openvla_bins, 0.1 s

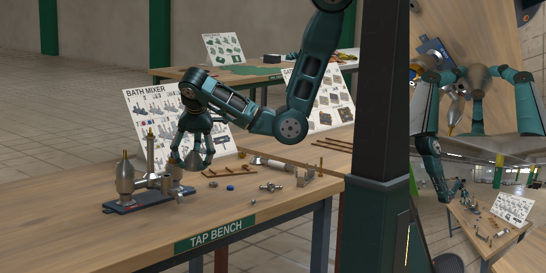R -32 71 1691, -7 97 25, -15 24 -96, 44, tips 0 -30 152, 27 15 152, -26 15 152. Base. Camera 1465, 1 -97 -24

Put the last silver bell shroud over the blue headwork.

123 116 140 129 130 129 51 128 128 128 128 128 128 128 128 128 128 128 128
